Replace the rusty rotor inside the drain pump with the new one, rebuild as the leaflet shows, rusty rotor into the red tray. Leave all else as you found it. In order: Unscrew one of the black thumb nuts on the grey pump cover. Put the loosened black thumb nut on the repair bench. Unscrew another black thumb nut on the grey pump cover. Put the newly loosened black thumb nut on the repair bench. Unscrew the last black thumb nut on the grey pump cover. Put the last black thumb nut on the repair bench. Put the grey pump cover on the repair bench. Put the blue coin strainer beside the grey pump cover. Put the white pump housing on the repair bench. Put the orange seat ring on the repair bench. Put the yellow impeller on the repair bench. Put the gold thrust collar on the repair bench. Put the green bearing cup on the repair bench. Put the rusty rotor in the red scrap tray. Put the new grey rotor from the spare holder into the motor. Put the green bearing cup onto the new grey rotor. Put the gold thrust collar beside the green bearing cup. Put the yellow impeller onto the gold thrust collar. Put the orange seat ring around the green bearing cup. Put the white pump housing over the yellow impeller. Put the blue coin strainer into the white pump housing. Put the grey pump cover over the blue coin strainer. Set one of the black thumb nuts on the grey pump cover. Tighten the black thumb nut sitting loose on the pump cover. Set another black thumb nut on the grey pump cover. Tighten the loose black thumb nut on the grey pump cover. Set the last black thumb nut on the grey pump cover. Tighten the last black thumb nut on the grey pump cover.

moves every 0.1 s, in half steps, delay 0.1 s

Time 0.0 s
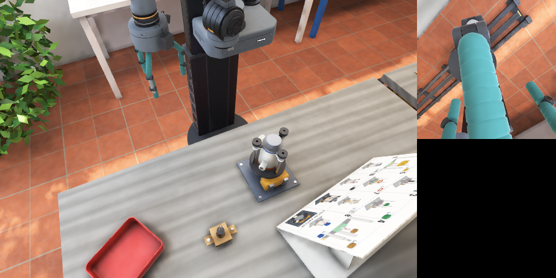C554 R458632401500600499408500460128e500534435

hold
R500496500
R500484500e500484500
R500470500e498466500
R500458500e500458500
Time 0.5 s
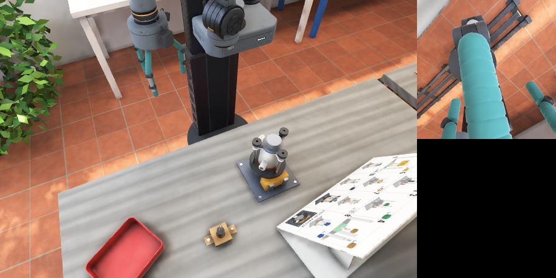C554 R458627401500600499408500460128e500530435

R500448500e504458502
R500448500e502458502
R500456500e500458500
R500460500e500460500
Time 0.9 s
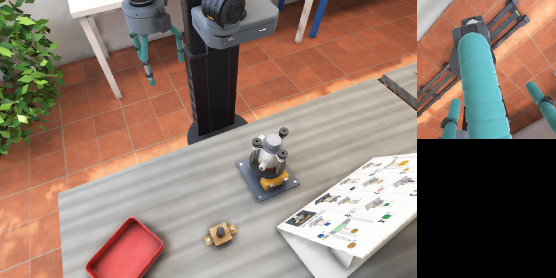C554 R458616401500600499408500460128e500521436

R500462500e500460500
R500460500e500460500
R500462500e498460500
R500464500e498460498
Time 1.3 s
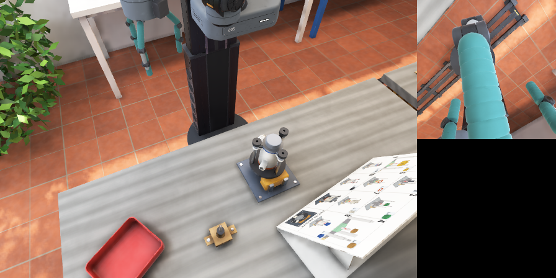C554 R458608401500600499408500460128e500512436

R500472500e496460496
R500484500e496474496
R500496500
hold
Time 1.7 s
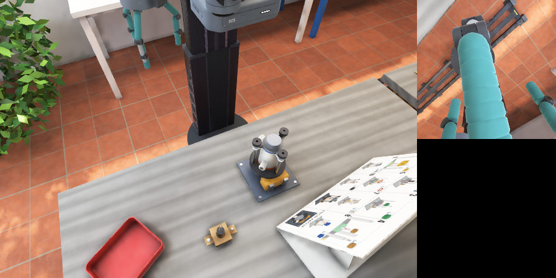C554 R458605401500600500408500460128e499506435

hold
hold
hold
B500496500
B500487500
